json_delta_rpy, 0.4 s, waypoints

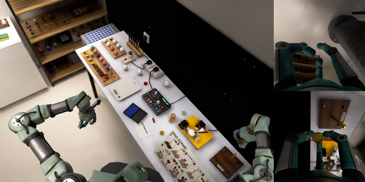R 501 -578 186, -1 1 -100, -34 94 1, 30, tips 0 -25 146, 17 9 146, -22 13 146. L 420 300 267, 0 0 -100, -1 -100 0, 10, tips 0 0 147, 16 -10 109, -16 -10 108. Base. Camera -81 -72 1362, 57 11 -81, 19 -98 0

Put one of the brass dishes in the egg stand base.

{"right": {"position": {"x": -72.9, "y": -39.9, "z": -103.3}, "rotation": {"roll": -0.6, "pitch": -0.4, "yaw": 0.1}, "grip": 0.11, "thumb": {"thumb_x": 1.0, "thumb_y": 8.7, "thumb_z": -3.1}, "index": {"index_x": -8.8, "index_y": -4.5, "index_z": -4.2}, "middle": {"middle_x": 10.3, "middle_y": -6.6, "middle_z": -4.4}}, "left": {"position": {"x": -2.1, "y": -0.6, "z": 1.2}, "rotation": {"roll": 0.0, "pitch": -0.1, "yaw": 0.0}, "thumb": {"thumb_x": 0.0, "thumb_y": -0.2, "thumb_z": -0.4}, "index": {"index_x": 0.1, "index_y": -0.1, "index_z": -0.1}, "middle": {"middle_x": -0.1, "middle_y": -0.1, "middle_z": -0.1}}, "base": {"forward": 0.1, "left": 0.1, "turn_left": 0.0}}
